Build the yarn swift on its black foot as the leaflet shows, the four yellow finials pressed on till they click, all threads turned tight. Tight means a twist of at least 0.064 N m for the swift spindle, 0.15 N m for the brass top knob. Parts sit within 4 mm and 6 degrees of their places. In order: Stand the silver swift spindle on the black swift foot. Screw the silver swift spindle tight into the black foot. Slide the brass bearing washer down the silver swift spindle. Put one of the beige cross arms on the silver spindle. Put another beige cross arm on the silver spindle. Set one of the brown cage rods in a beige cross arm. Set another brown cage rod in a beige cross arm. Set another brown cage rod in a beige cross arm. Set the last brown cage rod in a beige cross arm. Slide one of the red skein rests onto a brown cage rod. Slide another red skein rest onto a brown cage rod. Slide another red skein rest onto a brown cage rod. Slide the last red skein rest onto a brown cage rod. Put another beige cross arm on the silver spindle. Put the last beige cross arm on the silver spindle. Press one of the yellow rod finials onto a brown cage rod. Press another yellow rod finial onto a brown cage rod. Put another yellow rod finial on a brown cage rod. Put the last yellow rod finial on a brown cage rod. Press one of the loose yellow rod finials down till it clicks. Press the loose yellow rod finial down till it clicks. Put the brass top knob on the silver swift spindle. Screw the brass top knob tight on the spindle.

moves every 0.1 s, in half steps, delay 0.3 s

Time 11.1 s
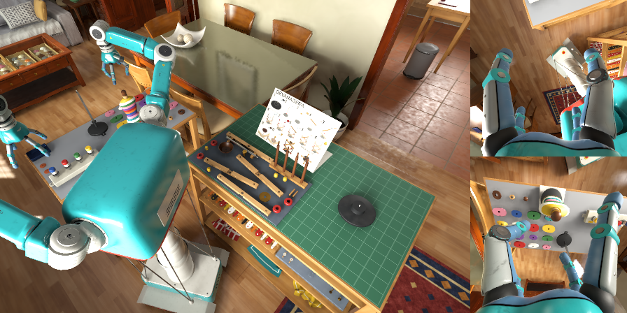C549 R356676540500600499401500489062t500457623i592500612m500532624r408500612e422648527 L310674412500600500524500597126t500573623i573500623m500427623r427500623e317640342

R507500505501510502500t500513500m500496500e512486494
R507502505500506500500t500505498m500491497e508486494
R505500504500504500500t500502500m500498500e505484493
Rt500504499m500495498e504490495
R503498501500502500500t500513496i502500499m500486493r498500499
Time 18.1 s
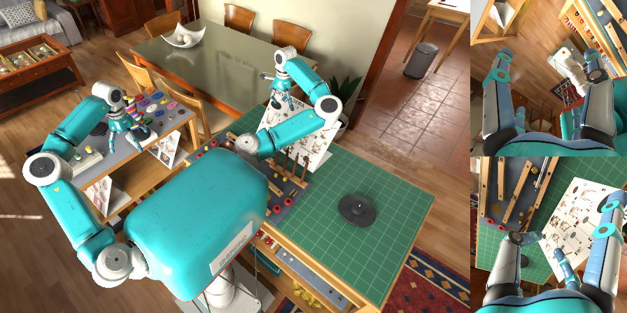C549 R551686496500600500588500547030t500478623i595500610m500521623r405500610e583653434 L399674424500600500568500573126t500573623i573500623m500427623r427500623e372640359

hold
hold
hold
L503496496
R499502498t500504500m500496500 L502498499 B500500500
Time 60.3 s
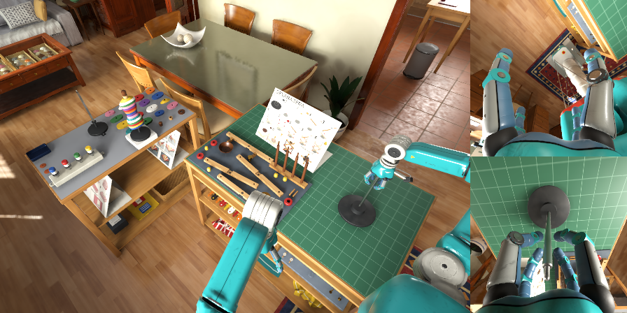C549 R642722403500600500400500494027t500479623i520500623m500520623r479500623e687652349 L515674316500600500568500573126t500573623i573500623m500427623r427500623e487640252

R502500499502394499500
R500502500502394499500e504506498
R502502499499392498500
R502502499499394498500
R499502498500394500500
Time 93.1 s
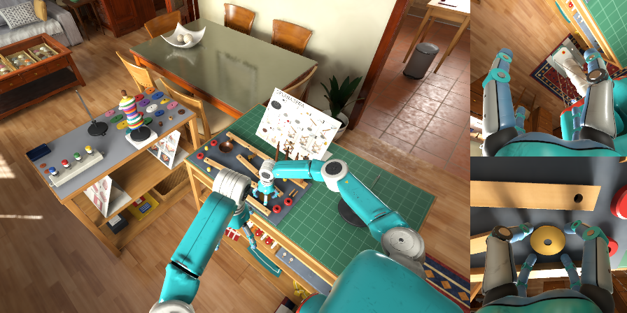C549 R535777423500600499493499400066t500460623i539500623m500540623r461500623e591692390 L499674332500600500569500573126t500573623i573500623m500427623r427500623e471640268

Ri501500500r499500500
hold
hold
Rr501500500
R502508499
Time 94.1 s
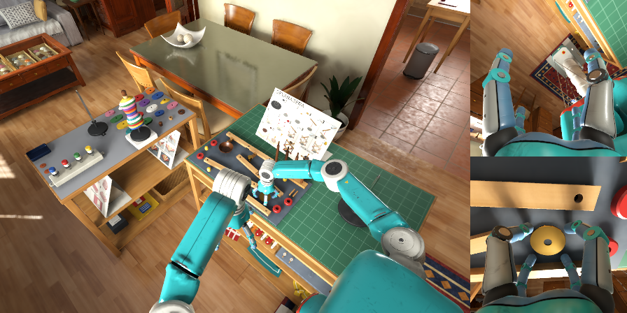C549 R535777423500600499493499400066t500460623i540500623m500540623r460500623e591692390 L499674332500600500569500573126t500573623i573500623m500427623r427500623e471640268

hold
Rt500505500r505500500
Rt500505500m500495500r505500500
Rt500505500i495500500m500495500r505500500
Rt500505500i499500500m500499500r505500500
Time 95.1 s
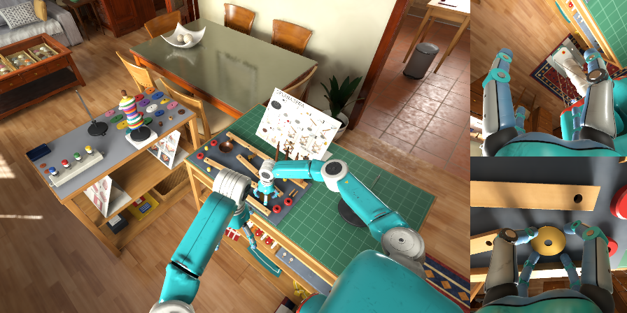C549 R535777423500600499493499400056t500469623i539500623m500538623r469500623e591692390 L499674332500600500569500573126t500573623i573500623m500427623r427500623e471640268

hold
R502508499t500506499i491500499m500493499r507500498
R504510498t500505499i494500499m500494499r508500498
Rt500505499i493500499m500494499r509500498
Ri492500499m500493499r510500497
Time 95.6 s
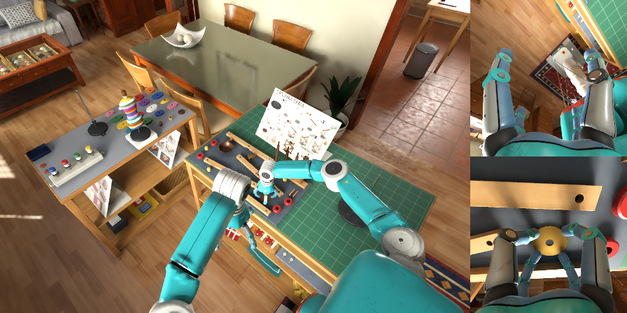C549 R535777423499600500493500400045t500473622i533500622m500531622r474500622e591692390 L499674332500600500569500573126t500573623i573500623m500427623r427500623e471640268

Rt500506498i491500498m500492498r511500496
R505512497t500507498i490500498m500491498r513500496
Rt500508497i489500497m500490497r514500495
hold
hold
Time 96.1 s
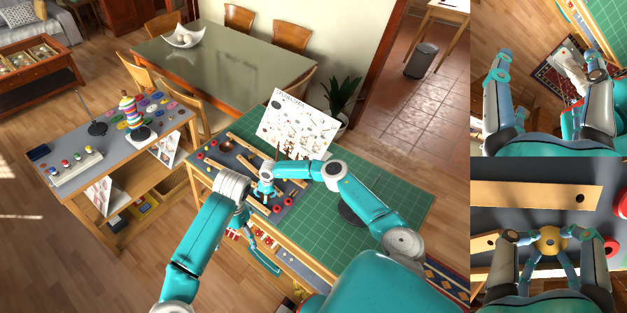C549 R535777423499600500493500400041t500475622i531500622m500529622r474500622e591692390 L499674332500600500569500573126t500573623i573500623m500427623r427500623e471640268

hold
hold
hold
R502504499
R504504498
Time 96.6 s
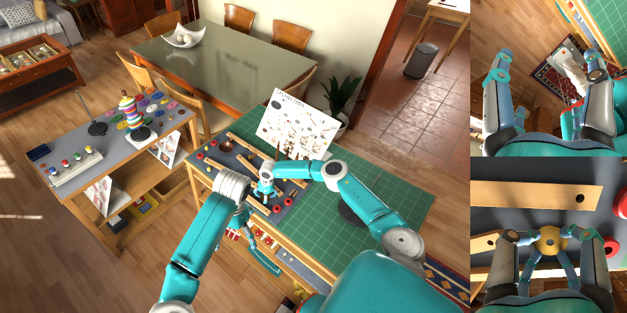C549 R535777423499600500493500400041t500475622i531500622m500529622r474500622e591692390 L499674332500600500569500573126t500573623i573500623m500427623r427500623e471640268

R504500498
R504496498
R502490499
R502484499
R502484499
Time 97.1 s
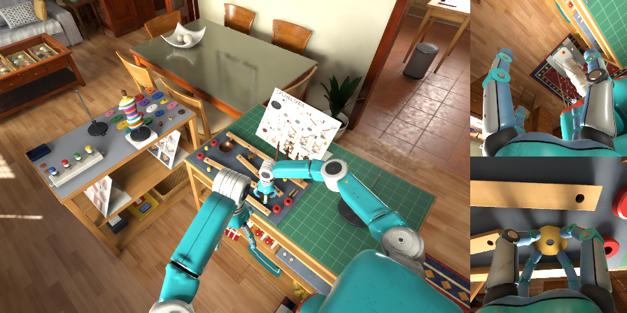C549 R535777423500600500493500400041t500475622i531500622m500529622r475500622e591692390 L499674332500600500569500573126t500573623i573500623m500427623r427500623e471640268

R499488498
hold
R500498500 L502502499
hold
R502500499
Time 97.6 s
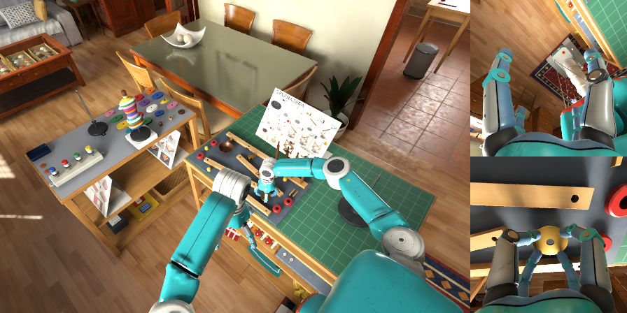C549 R535773423500600500493500400041t500475622i531500622m500529622r475500622e593690391 L499674332500600500569500573126t500573623i573500623m500427623r427500623e471640268

hold
hold
R502476499
R505450497500496500500
R521438496500484500500
R539440493500468500500
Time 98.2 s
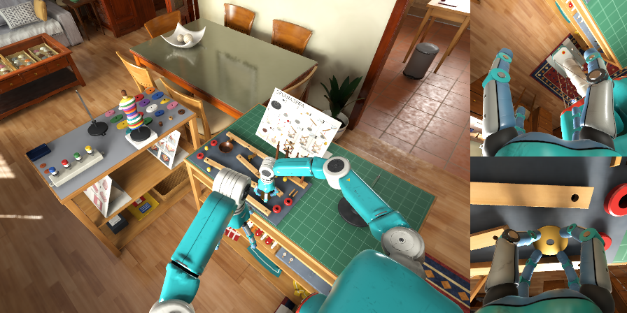C549 R535773423500600500493500400041t500475622i531500622m500529622r475500622e593690391 L499674332500600500569500573126t500573623i573500623m500427623r427500623e471640268

R561446491500452500500
R573448489500438500500
R579448488500434500500
R581448487500434500500
R581450487499434498500
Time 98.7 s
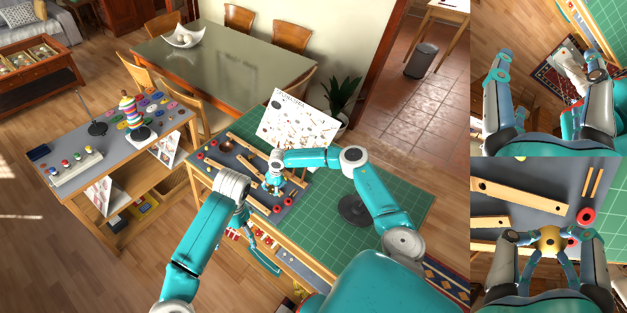C549 R545757422500600500522500402041t500475622i531500622m500529622r475500622e605679395 L499674332500600500569500573126t500573623i573500623m500427623r427500623e471640268

R579452487499434498500
R579452487499434498500
R581450487499432498500
R581450487500432500500
R579450488500434500500
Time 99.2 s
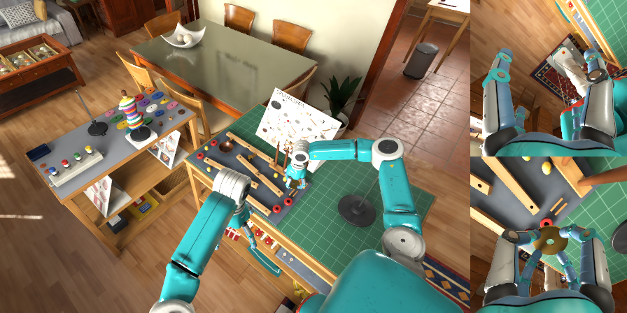C549 R569741419500600500579500439041t500475622i531500622m500529622r475500622e632666392 L499674332500600500569500573126t500573623i573500623m500427623r427500623e471640268

R579450488499434498500
R581450487499432498500
R579450488499432498500
R579450488499434498500
R579452488500434500500
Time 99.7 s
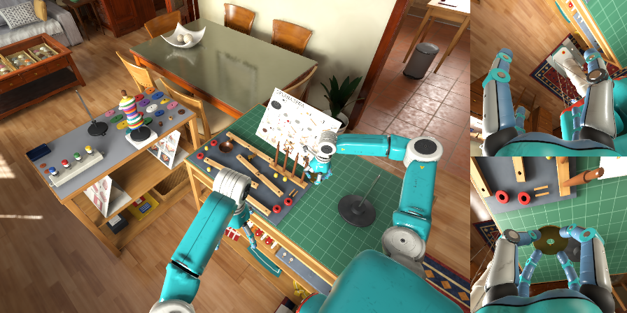C549 R588728416501600500600499492040t500475622i531500622m500529622r475500622e648659384 L499674332500600500569500573126t500573623i573500623m500427623r427500623e471640268

R581452487499434498500
R581450487499432498500
R579450488499432498500e543486444
R579452488499434498500e541494445
R581456487499434498500
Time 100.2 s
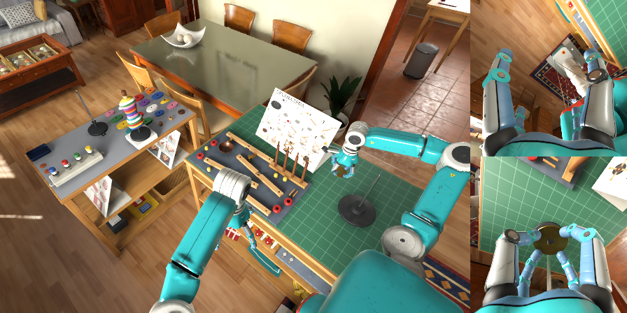C549 R610714413501600500586499552040t500475622i531500622m500529622r475500622e664651370 L499674332500600500569500573126t500573623i573500623m500427623r427500623e471640268

R583462487499432498500
R586468487500432500500
R588480488500432500500
R586494487499436498500
R564514489499454498500e518510468
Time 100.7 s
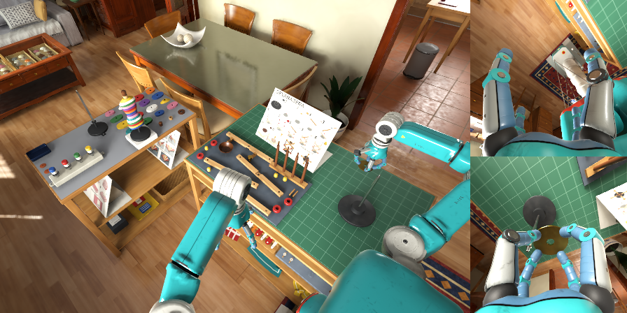C549 R635701410501600500532499595040t500475622i531500622m500529622r475500622e677648351 L499674332500600500569500573126t500573623i573500623m500427623r427500623e471640268

R538530494499472498500
R517526498
hold
R499502498500500500500
hold
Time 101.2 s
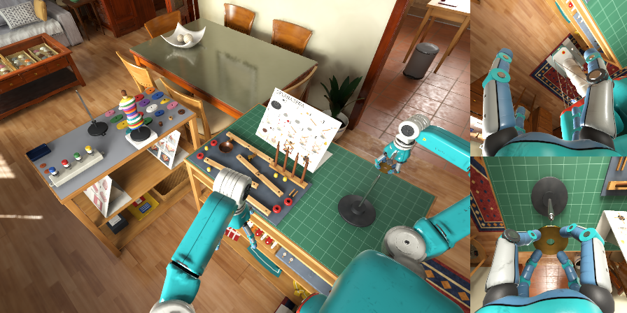C549 R649704408501600500496500600040t500475622i531500622m500529622r475500622e681649344 L499674332500600500569500573126t500573623i573500623m500427623r427500623e471640268

hold
hold
R494502492
R485502483
R481500481503500501500
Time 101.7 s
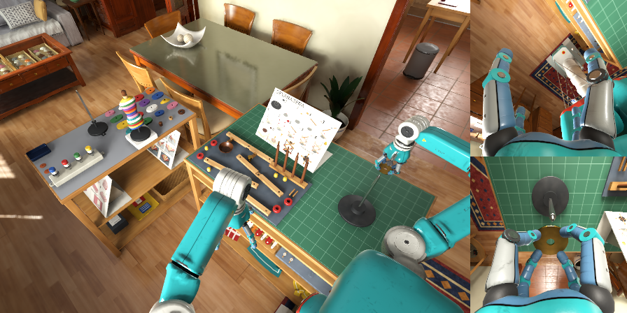C549 R649704408501600500496500600040t500475622i531500622m500529622r475500622e681649344 L499674332500600500569500573126t500573623i573500623m500427623r427500623e471640268

R481500481
R481502481
R482502482
R488506490
R496512497
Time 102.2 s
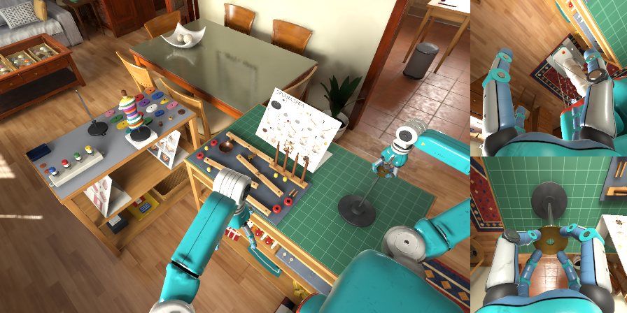C549 R645704404501600501496499600040t500475622i531500622m500529622r475500622e682649342 L499674332500600500569500573126t500573623i573500623m500427623r427500623e471640268

R500514500
R502514499
R501516497503500501500
R501514497
R502512499500500500500
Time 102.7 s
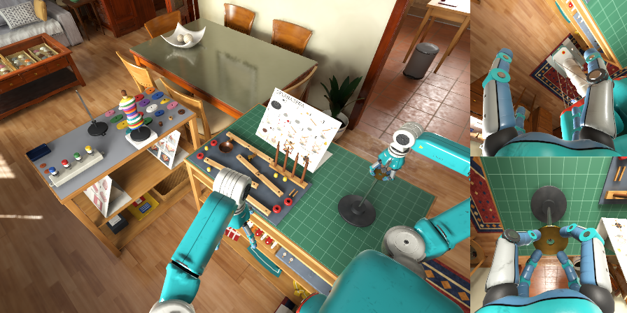C549 R643707402501600501496499600040t500475622i531500622m500529622r475500622e682649341 L499674332500600500569500573126t500573623i573500623m500427623r427500623e471640268

R500510500
R500510500
R502508499
R502510499
R502514499
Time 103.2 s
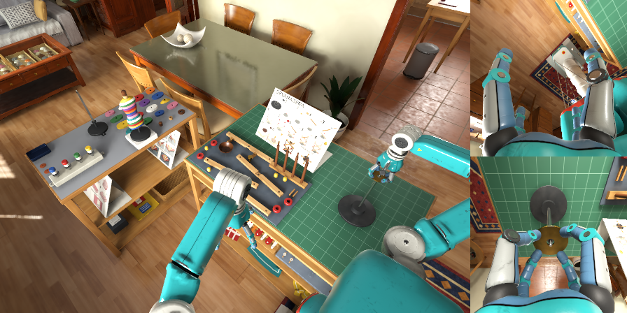C549 R643710402501600502496498600040t500475622i531500622m500529622r475500622e682649341 L499674332500600500569500573126t500573623i573500623m500427623r427500623e471640268

R499518498
R499526498
R500536500496500502500
R500542500492500502500
R500544500
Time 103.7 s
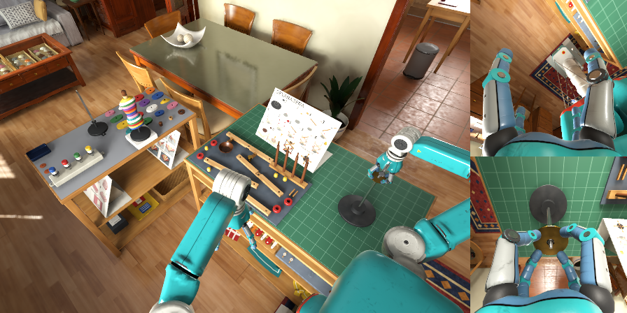C549 R643711402501600503496497600041t500475622i531500622m500529621r475500622e682649341 L499674332500600501569499573126t500573623i573500623m500427623r427500623e471640268

R500544500494498501500
hold
hold
Rt500506498i507500501m500494499r496500500
Rr494500502
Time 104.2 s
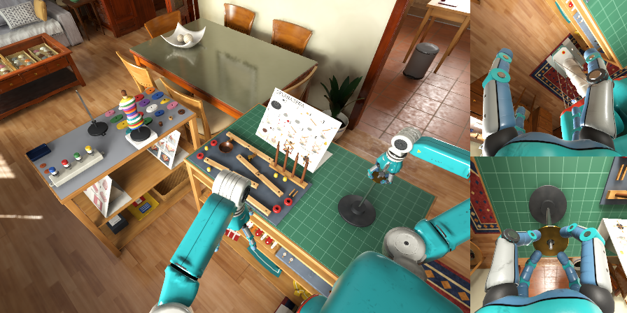C549 R643711402500600503496497600041t500475621i531500621m500529620r475500620e682648342 L499674331500600501569499573126t500573623i573500623m500427623r427500623e471640268

hold
Ri507500501r493500502
R502538499i507500501r493500501
Rt500503499i507500500m500496501r493500501
Ri507500500m500495502r493500501
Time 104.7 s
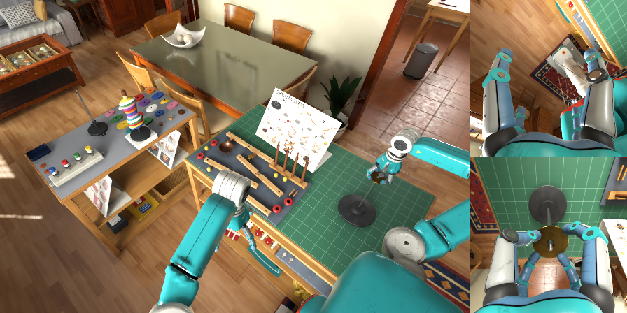C549 R642712402500600503496497600042t500475621i538500622m500530617r469500622e682649342 L499674331500600501569499573126t500573623i573500623m500427623r427500623e471640268

Ri507500500r493500501
Rt500504500i507500500r493500501
hold
hold
hold
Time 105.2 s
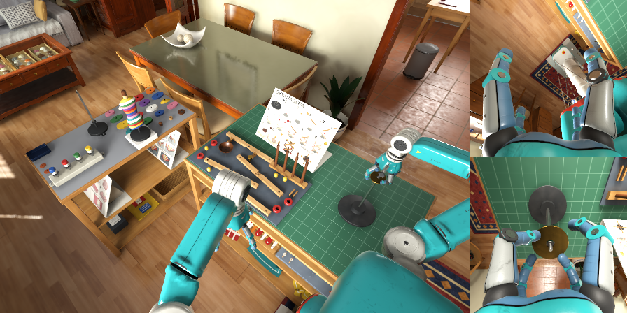C549 R642712402500600503496497600042t500475620i547500623m500530616r460500623e682649342 L499674332500600501569499573126t500573623i573500623m500427623r427500623e471640268

Ri502500501r493500500
Ri507500499
Ri507500499r493500500
Ri507500499r493500499
Rt500502500m500497502r493500499
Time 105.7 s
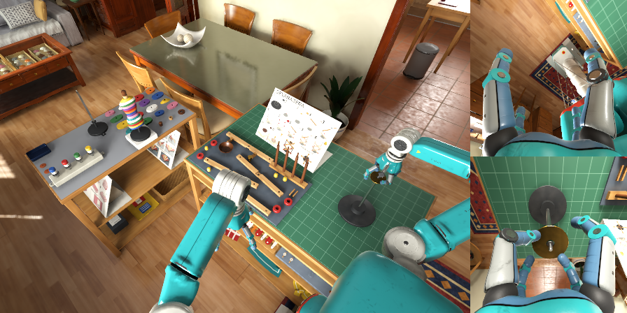C549 R643712402500600503496497600042t500475620i553500623m500530616r452500624e682649342 L499674331500600501569499573126t500573623i573500623m500427623r427500623e471640268

Rr493500499
Ri502500500r493500499
Ri502500500m500495501
Rt500501500m500498500r496500500
Ri502500500r497500500
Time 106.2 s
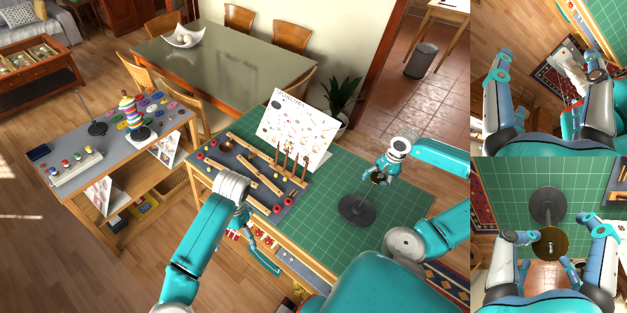C549 R643715402500600501496499600041t500476620i560500622m500530617r443500623e682649342 L499674332500600501569500573126t500573623i573500623m500427623r427500623e471640268

hold
Ri502500500r497500500
Ri502500500
hold
Ri497500502r503500502
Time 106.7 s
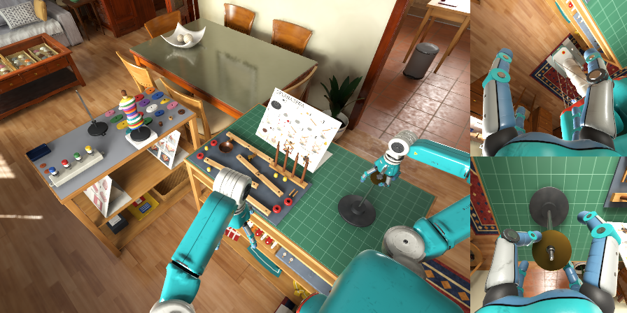C549 R643716402500600500496500600037t500477620i562500622m500527618r438500622e681649343 L499674332500600500569500573126t500573623i573500623m500427623r427500623e471640268

Ri502500500r497500500
Ri503500500
Ri504500499r495500499
Ri503500499r496500499
Ri503500500r497500499
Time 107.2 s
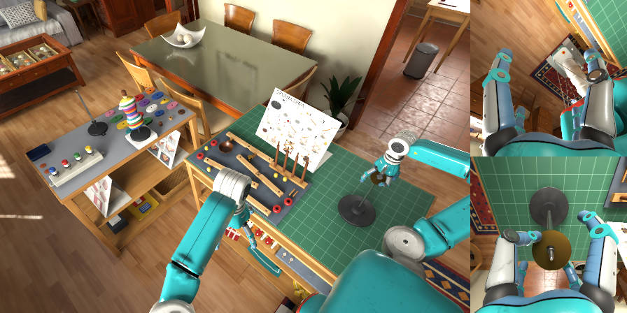C549 R643716402500600500496500600037t500477620i564500623m500527618r435500623e681649343 L499674332500600500569500573126t500573623i573500623m500427623r427500623e471640268

Ri502500500r497500499
Ri502500500
Ri503500500r498500500
hold
Ri503500499r499500500
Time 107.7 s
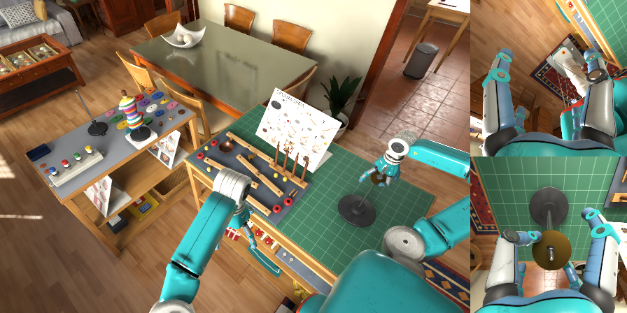C549 R643716402500600500496500600037t500477620i568500622m500527618r430500622e681649343 L499674332500600500569500573126t500573623i573500623m500427623r427500623e471640268

Ri503500499r498500500
Ri503500499
Rr498500500
Ri502500500r497500499
Rr497500499
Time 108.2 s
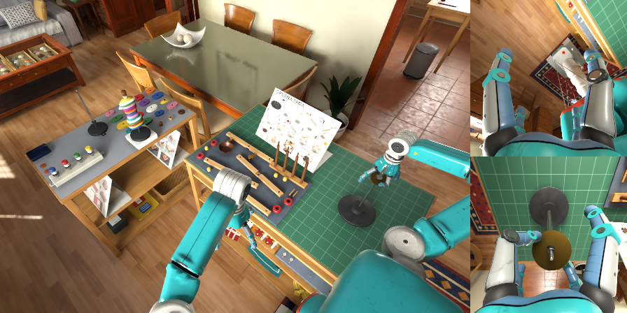C549 R643716402500600500496500600037t500477620i572500622m500527618r427500622e681649343 L499674332500600500569500573126t500573623i573500623m500427623r427500623e471640268

R501504502i502500499r497500499
Ri503500499r497500499
hold
Rr498500499
Ri502500499r498500499
R497504499500500491500i502500499r498500499
R493508499501500470500e487498531
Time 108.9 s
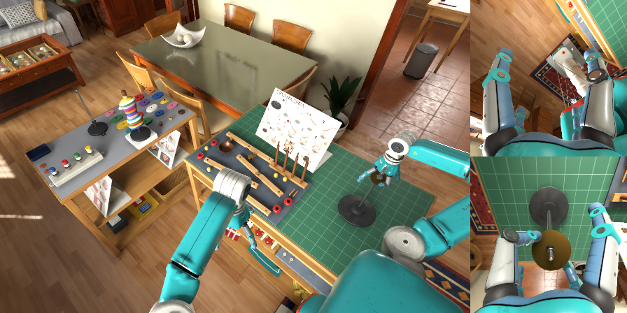C549 R643716402500600500496500600038t500476620i578500620m500527618r422500620e681649343 L499674332500600500569500573126t500573623i573500623m500427623r427500623e471640268

R491512500502500452500
R487514502502500443500i501500500r499500500
R487516502503502436500
R487518502503500431500i501500500r499500500
R487516502503500436500
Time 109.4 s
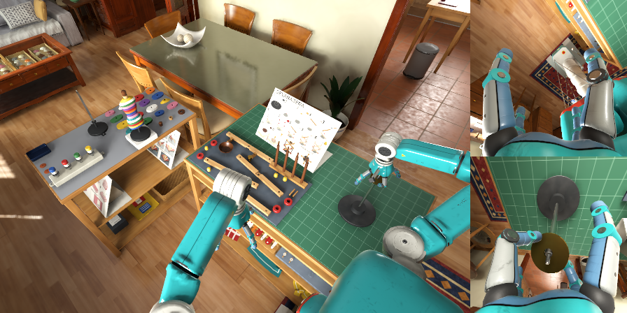C549 R642717402531595501496501600038t500476620i580500619m500527618r420500619e676648354 L499674332500600501569500573126t500573623i573500623m500427623r427500623e471640268

R488514499503500445500
R495508498505500466500
R503506496510500497500
R506504495515500520500t500501500
R508504494517498529500
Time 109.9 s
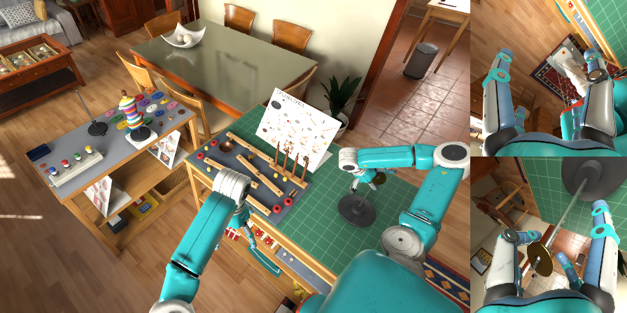C549 R640720403573568503496500600037t500477620i581500619m500527618r419500619e663653373 L499674332500600500569500573126t500573623i573500623m500427623r427500623e471640268

R504512495516496528500
R501524497514498515500
R501540497512500505500
R502556499
R500572500
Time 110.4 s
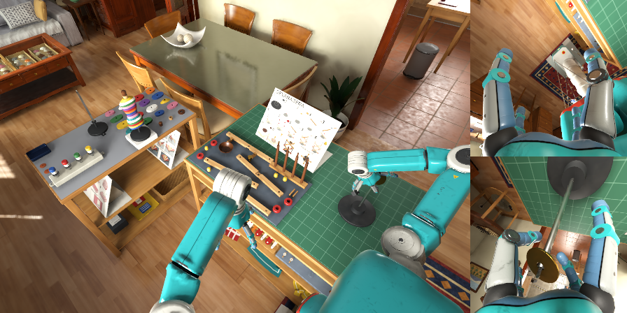C549 R641722402560579514496485599037t500478620i581500619m500527618r419500619e667650367 L499674332500600500569500573126t500573623i573500623m500427623r427500623e471640268

R499584498
R499590498
R499610503r506500504
R504612516
R500574504
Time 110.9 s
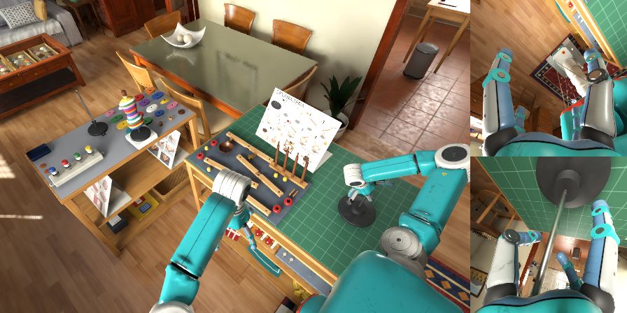C549 R641736401561577517497480598036t500478620i581500619m500527618r408500612e664654371 L499674331500600501569499573126t500573623i573500623m500427623r427500623e471640268

R498542492e482518518
R502528495e486508512
R502520504
R501510502
hold
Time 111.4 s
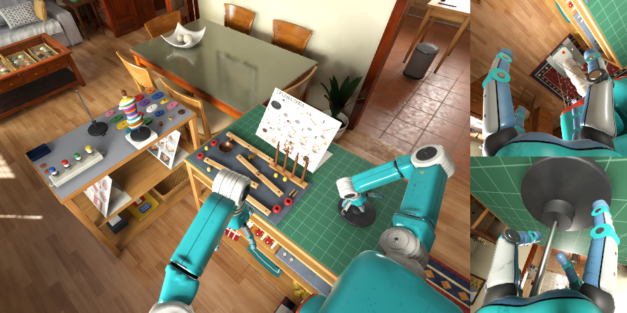C549 R641758402560578517496481598036t500478620i581500619m500527618r416500617e656664381 L499674332500600501569499573126t500573623i573500623m500427623r427500623e471640268

hold
hold
Rt500488503m500506502
hold
Rt500488503m500506502
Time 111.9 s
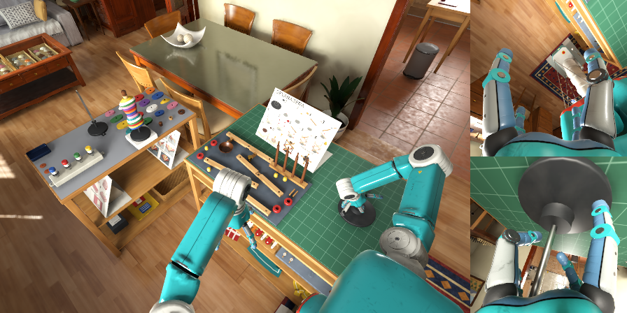C549 R641760402559579517496482598036t500478620i581500619m500527618r416500617e656664381 L499674332500600500569500573126t500573623i573500623m500427623r427500623e471640268

Rt500490501m500505501
Rt500491500m500504501
Rm500503501
Rm500502501
Rm500502501
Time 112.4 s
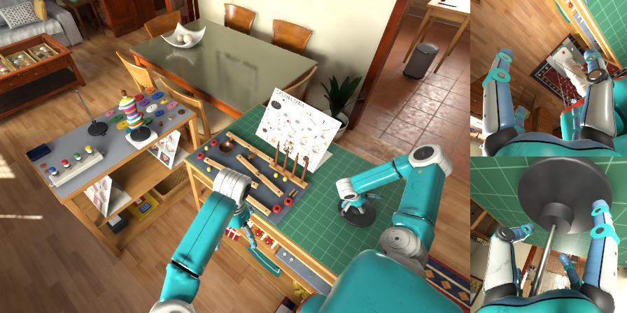C549 R641760402559579517496482598060t500461624i581500619m500535620r416500617e656664381 L499674332500600500569500573126t500573623i573500623m500427623r427500623e471640268

Rm500502501
Rm500502501
Rm500502501
Rm500502501
R497502499m500502501
R479494498m500502501
R459484499
R449474497
R445468497
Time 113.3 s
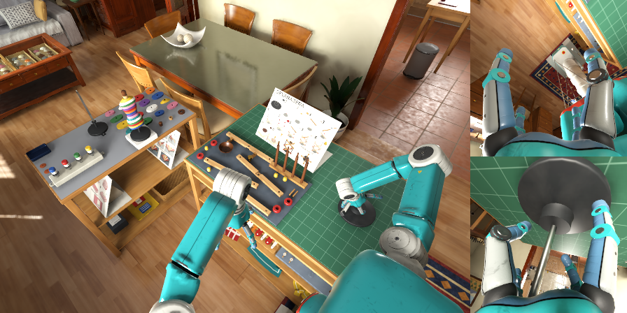C549 R639759402559579517496482598070t500457623i581500619m500541623r416500617e655665382 L499674332500600500569500573126t500573623i573500623m500427623r427500623e471640268

R435460495
R430454495
R437458496
R454470499
R477486498
